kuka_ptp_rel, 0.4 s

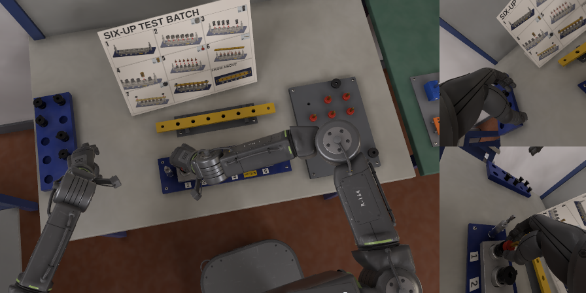R joints 92 8 -110 93 57 -47 61, 497 122 71, 0 0 -100, 74 68 0, 15, tips 12 24 104, 20 51 105, 6 51 105, -8 36 47, -19 35 43. L joints 103 72 -102 109 69 -60 43, 542 331 183, 0 0 -100, -100 0 0, 52, tips 12 -7 104, 20 -72 105, 5 -72 105, -8 -34 55, -18 -33 50. Torso joints 748. Base. Camera 246 88 1170, 24 -7 -97, -30 -95 0

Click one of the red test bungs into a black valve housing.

R: PTP_REL {A1 -0.71, A2 -0.07, A3 -0.29, A4 -0.42, A5 -0.71, A6 0.35, A7 0.12}
R: GRIP(0.6)
L: PTP_REL {A1 -0.02, A2 -0.07, A3 -0.01, A4 -0.12, A5 0.04, A6 0.03, A7 -0.05}
L: GRIP(52.4)
